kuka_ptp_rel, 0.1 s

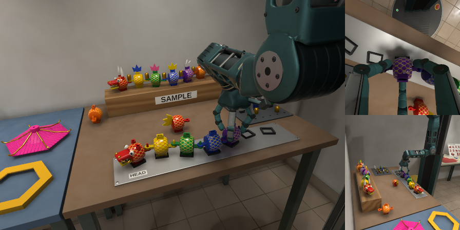R joints 29 -14 102 -40 -92 -86, 223 -163 834, -1 0 -100, 55 83 0, 55, tips 0 -36 152, 31 18 153, -30 18 152. Torso joints 811. Base. Camera -40 331 1187, 65 -60 -47, -70 -72 -5

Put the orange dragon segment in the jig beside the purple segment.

GRIP(60.8)
SET_middle({middle_x -0.7, middle_y 0.0, middle_z 1.0})
